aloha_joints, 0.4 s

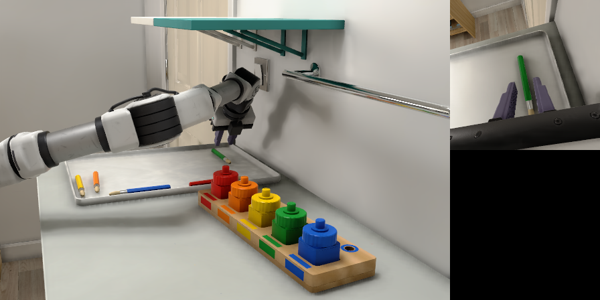R joints 23 105 -93 68 -46 66 -50, 856 262 60, 1 63 -78, 100 -3 0, 28. Torso joints 534. Base. Camera 355 -1025 402, 35 90 -26, 93 -36 1
[0.407, 1.837, -1.627, 1.185, -0.802, 1.148, -0.865, 0.26, 0.534, 0.000, 0.000, 0.000]

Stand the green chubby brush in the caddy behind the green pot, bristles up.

[0.461, 1.740, -1.603, 1.249, -0.798, 1.069, -0.929, 0.26, 0.534, 0.000, 0.000, 0.000]
